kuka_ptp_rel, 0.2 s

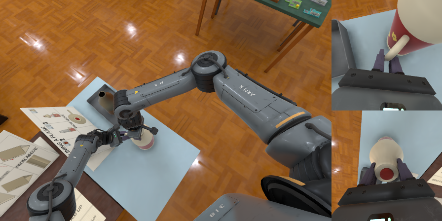R joints 70 13 -100 84 -73 -18 113, 428 -30 230, -1 1 -100, -73 69 1, 56. L joints 55 6 -121 32 -20 40 -143, 495 36 76, -12 -62 -77, -98 18 0, 17. Torso joints 659. Base. Camera 206 -32 986, 30 -21 -93, -58 -82 0

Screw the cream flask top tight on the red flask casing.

R: PTP_REL {A1 -0.49, A2 0.11, A3 0.60, A4 0.13, A5 -0.28, A6 -0.64, A7 14.33}
R: GRIP(45.9)
L: PTP_REL {A1 0.03, A2 0.11, A3 0.03, A4 0.19, A5 -0.03, A6 -0.09, A7 -0.02}
L: GRIP(0.1)
